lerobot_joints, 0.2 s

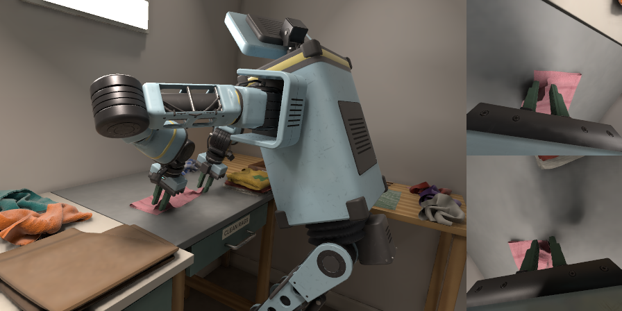R joints 111 -1 -111 108 61 -80 22, 385 60 845, 36 0 -93, -93 -8 -36, 22. L joints 116 73 -125 142 41 -66 -3, 362 298 847, 37 0 -93, 92 9 37, 22. Torso joints 434. Base. Camera -325 909 1192, 55 -81 -19, -82 -57 7
{"right_j1.pos": 111.3, "right_j2.pos": -1.0, "right_j3.pos": -111.2, "right_j4.pos": 108.4, "right_j5.pos": 60.8, "right_j6.pos": -79.7, "right_j7.pos": 22.2, "right_grip.pos": 20, "left_j1.pos": 116.0, "left_j2.pos": 72.8, "left_j3.pos": -124.8, "left_j4.pos": 141.9, "left_j5.pos": 40.6, "left_j6.pos": -65.6, "left_j7.pos": -2.7, "left_grip.pos": 20, "t1.pos": 434.3, "forward.pos": 0.0, "left.pos": 0.0, "turn_left.pos": 0.0}

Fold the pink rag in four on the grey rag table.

{"right_j1.pos": 111.1, "right_j2.pos": -0.6, "right_j3.pos": -110.8, "right_j4.pos": 108.4, "right_j5.pos": 61.6, "right_j6.pos": -79.1, "right_j7.pos": 21.4, "right_grip.pos": 20, "left_j1.pos": 116.3, "left_j2.pos": 72.6, "left_j3.pos": -124.7, "left_j4.pos": 141.7, "left_j5.pos": 42.0, "left_j6.pos": -65.8, "left_j7.pos": -3.2, "left_grip.pos": 20, "t1.pos": 434.3, "forward.pos": 0.0, "left.pos": 0.1, "turn_left.pos": 0.0}
